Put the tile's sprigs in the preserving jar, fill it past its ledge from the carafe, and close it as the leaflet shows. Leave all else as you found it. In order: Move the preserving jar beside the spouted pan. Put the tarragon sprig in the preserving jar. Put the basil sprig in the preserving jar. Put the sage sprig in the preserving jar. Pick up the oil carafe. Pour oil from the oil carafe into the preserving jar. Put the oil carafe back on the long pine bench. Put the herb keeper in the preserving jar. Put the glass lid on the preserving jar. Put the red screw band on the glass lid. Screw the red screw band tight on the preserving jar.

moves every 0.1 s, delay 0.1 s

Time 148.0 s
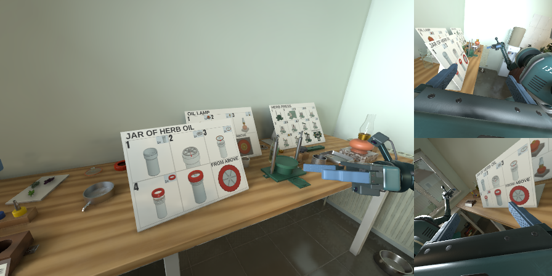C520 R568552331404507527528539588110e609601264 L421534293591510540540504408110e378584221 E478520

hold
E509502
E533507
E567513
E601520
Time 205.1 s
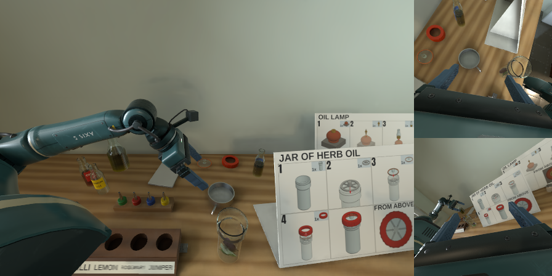C530 R627548239462507592586539533110e600597166 L498575334558580514520503402106e395547307 E530530

L480499535501481494500
L479499535501481495500
L481501531502481496500
L482504527503481497500
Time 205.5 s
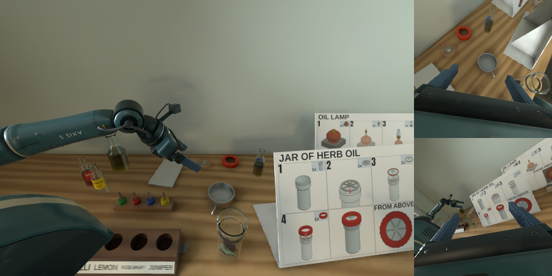C530 R627548239462507592586539533110e600597166 L490575349558575531546501411106e390543301 E530530

L485506521504481497500
L486508517505481498500
L486510515505481499500
L485510514506481499500
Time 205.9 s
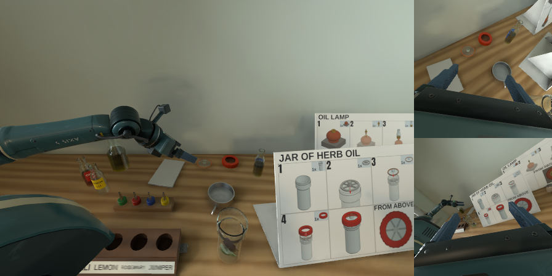C530 R627548239462507592586539533110e600597166 L483577358550571550569503428106e388541298 E530530

L485510514506480499500
L486509513505481498500
L485509514505481498500
L485510514505481499500
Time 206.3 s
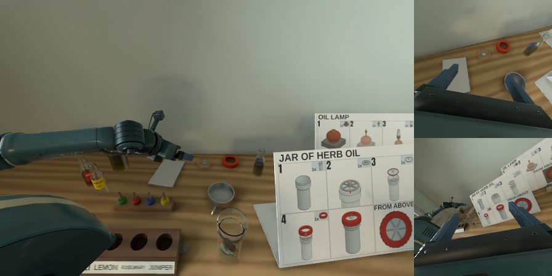C530 R627548239462507592586539533110e600597166 L478580364537566566585506447106e389541298 E530530

L485509514505481499500
L485510513505481499500
L484510513505480499500
L484509512505480499500
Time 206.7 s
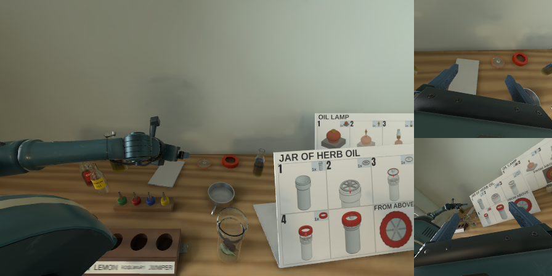C530 R627548239462507592586539533110e600597166 L470585370516559579597506476106e391545302 E530530

L484509512506481499500
L485510512506481499500
L484510512505481499500e514515514
L485509511505482499500e514506515
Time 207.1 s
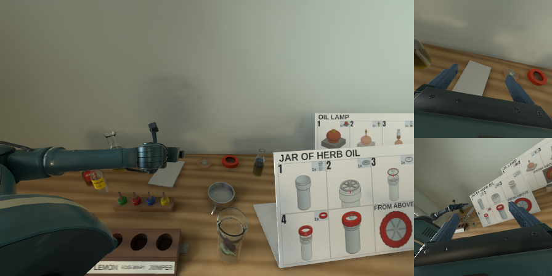C530 R627548239462507592586539533110e600597166 L464589376494552585600505505106e396552308 E530530

L487508509504484499500e514495516
L489506508504486499500e513491515
L488505507503487500500e513493513
L484508507503485500500e512500511
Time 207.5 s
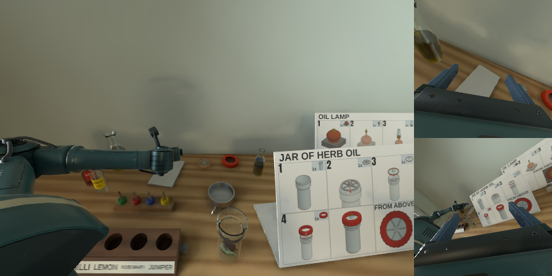C530 R627547239462507592586539533110e600596166 L458592380474547584596502528106e402552314 E530530

L479509507503482501500e513503511
L474510507503481502500
L471509506503481502500
L470510505503481503500
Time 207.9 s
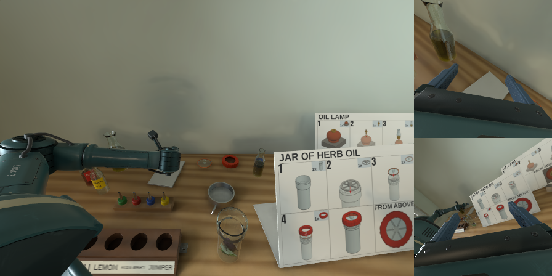C530 R627547239462507592586539533110e600597166 L450595383454543578586501551106e406552318 E530530

L470509506502481503500
L470509506502481503500
L470509505502481503500
L470509504503480503500e513501509
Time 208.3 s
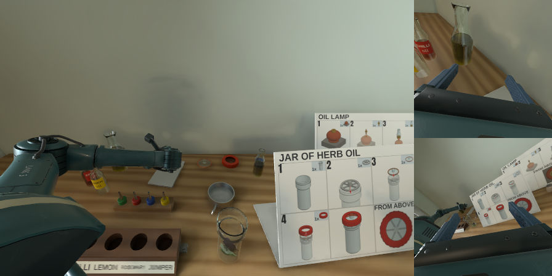C530 R627547239462507592586539533110e600597166 L437600386432538563569502573106e410555320 E530530

L471509504503481503500e514497510
L473507505502482503500e513496509
L473508504502482502500e513499508
L480506503502486501500e513500508
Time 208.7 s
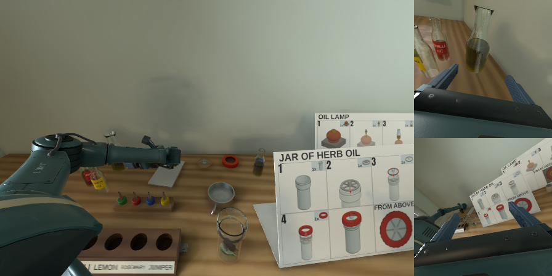C530 R627547239462507592586539533110e600597166 L425603388416533543545501589106e415555324 E530530

L486504502501491501500e507499504
L493502501501496501500e504500502
hold
hold
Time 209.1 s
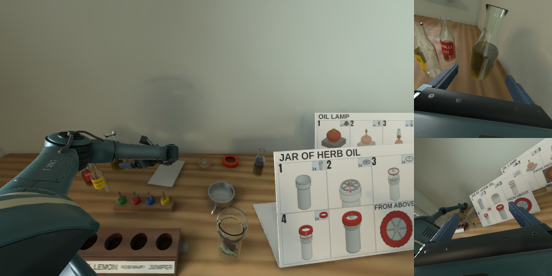C530 R627547239462507592586539533110e600596166 L418605389410531530532500595106e419555326 E530530

hold
L496502501
L491505503e499498500
L482510506e499497500
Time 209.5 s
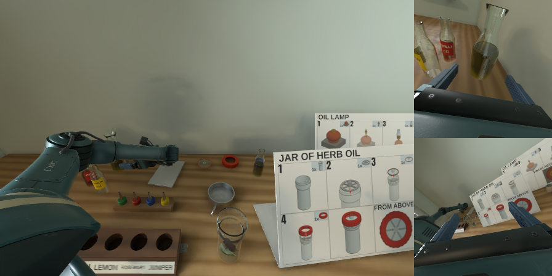C530 R627548239462507592586539533110e600597166 L418606389410531530532500595106e419555326 E530530

L477512508e498499499
L473512509
L472511509
L473508508
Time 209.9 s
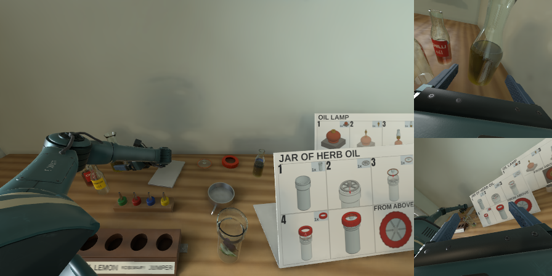C530 R627548239462507592586539533110e600597166 L409611392410531530531500595106e418555326 E530530

L475504507
L477502507
L480502507
L484502505
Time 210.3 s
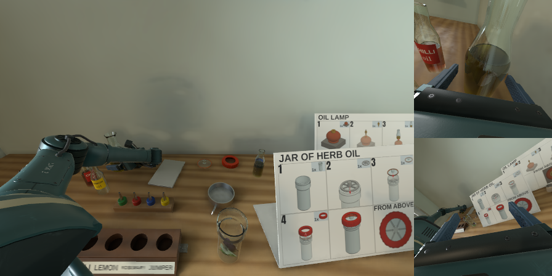C530 R627548239462507592586539533110e600597166 L398613395410531530531500595106e416556324 E530530

L490501503
hold
hold
L500500500
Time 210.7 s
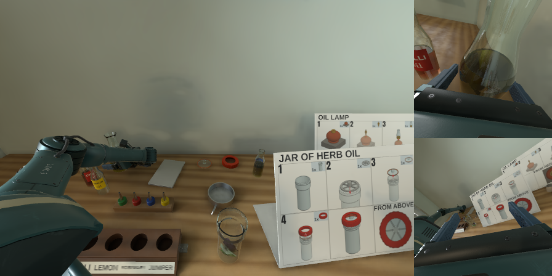C530 R627548239462507592586539533110e600597166 L393614397410531530532500595106e415556324 E530530

L500500500500500500460
L500500500500500500460
L500500500500500500461
hold
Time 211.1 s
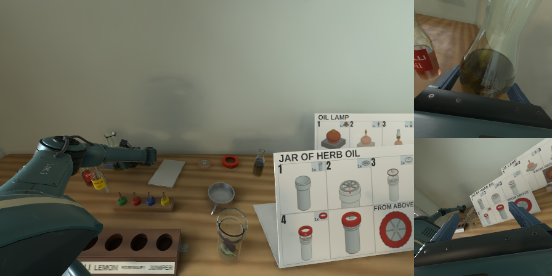C530 R627548239462507592586539533110e599597166 L393614397410531530532500595093e415556324 E530530

hold
hold
hold
hold
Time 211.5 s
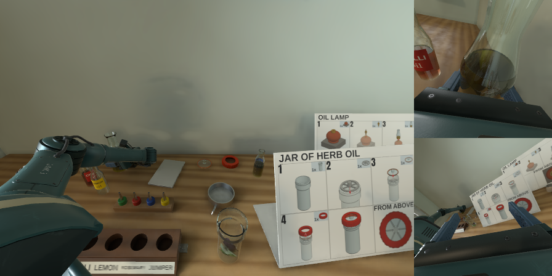C530 R627548239462507592586539533110e599597166 L393614397410531530532500595073e415556324 E530530

hold
hold
L501496500
L502491500
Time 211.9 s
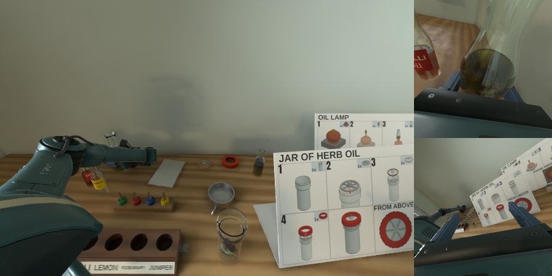C530 R627548239462507592586539533110e600597166 L393614397410531530532500595073e415556324 E530530

L503480499
L505470498
L505460499
L503455500500499500500
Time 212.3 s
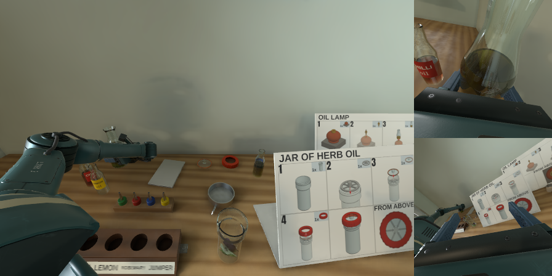C530 R627548239462507592586539533110e600597165 L395605396410531530532500595073e413553322 E530530

L501451500
L500449500
L500449500
L500450500
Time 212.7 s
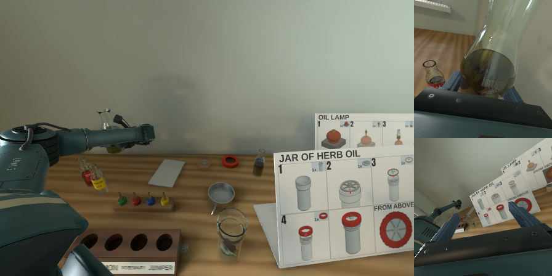C530 R627548239462507592586539533110e600597165 L395585396410531530531500595073e407547319 E530530

L501451500
L501451500
L501452500
L500456500e500487498
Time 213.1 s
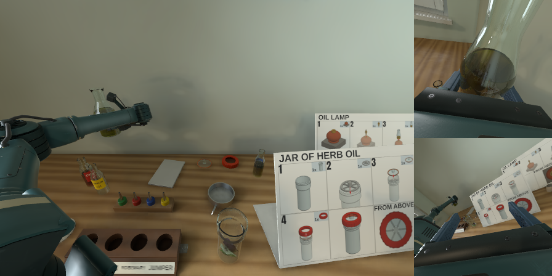C530 R627548239462507592586539533110e600597165 L395567396410531530531500595073e405543317 E530530

L500466499
L501478499
L501488500
hold
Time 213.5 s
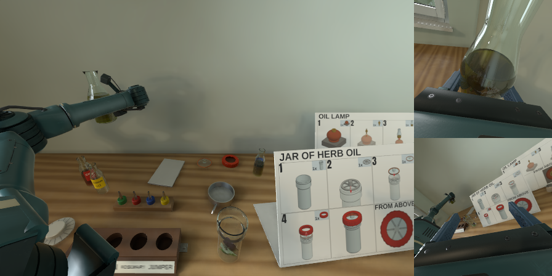C530 R627547239462507592586539533110e600596165 L395551396410531530531500595073e405538317 E530530

hold
hold
hold
hold
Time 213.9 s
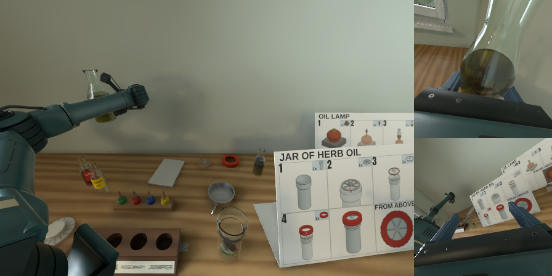C530 R627547239462507592586539533110e600596165 L395551396410531530531500595073e405538317 E530530

hold
L501498499
hold
hold
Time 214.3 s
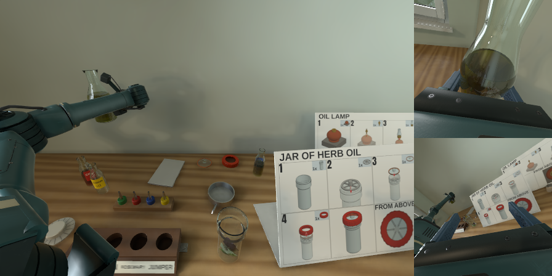C530 R627547239462507592586539533110e600596165 L395551396410531530531500595073e405538317 E530530

hold
B500499501
B499497503
B497494507
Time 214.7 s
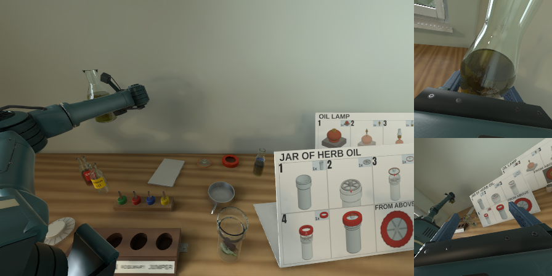C530 R627547239462507592586539533110e600596165 L395551396410531530531500595073e405538317 E530530

B495491512
B494488516
B493486519
B492483522
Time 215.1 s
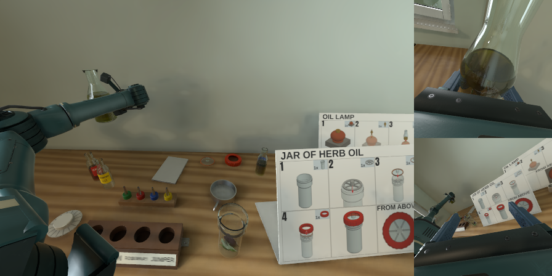C530 R627547239462507592586539533110e599596165 L395551396410531530531500595073e405538318 E530530

B491480526
B490477530
B488474533
B487472536
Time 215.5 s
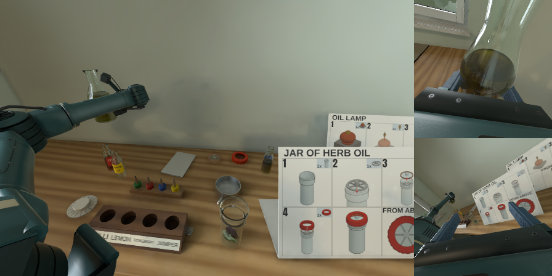C530 R627547239462507592586539533110e599596165 L395551396410531530531500595073e405538319 E530530

B486470539
B486468542
B485466543
B484464546
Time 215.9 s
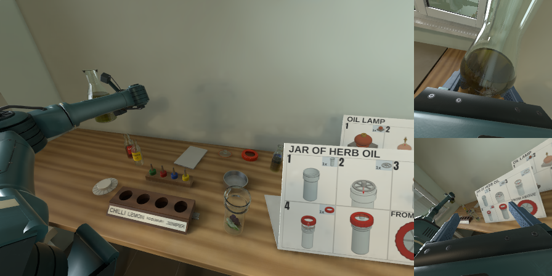C530 R627547239462507592586539533110e600596165 L395551396410531530531500595073e405538317 E530530

B483463548
B483461550
B483460552
B483460552
